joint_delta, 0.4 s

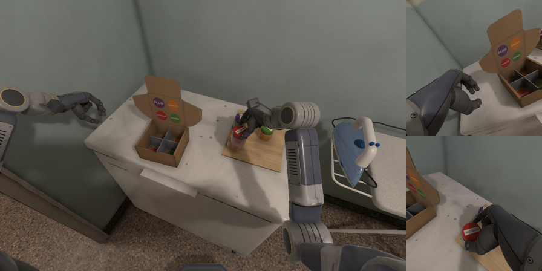R joints 14 30 -14 98 24 -86 20, 559 -134 163, 2 42 -91, 100 -6 0, 30, tips 15 15 124, 15 74 125, 6 45 63, -10 43 56, -22 42 51. L joints 67 63 -62 75 82 -64 -19, 585 367 201, 14 -24 -96, -94 27 -20, 17, tips 15 -31 124, 24 -63 126, 6 -63 125, -10 -40 66, -22 -39 59. Torso joints 650. Base. Head 0 49. Camera 111 1 658, 65 0 -76, 0 -100 0

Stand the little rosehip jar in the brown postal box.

R400567463457506498551485t501515498i502485498m500500500r500500500l500500500 L503505513485517488481501t500500500i499500500m501500500r500500499l500500499 B500500500 E500499
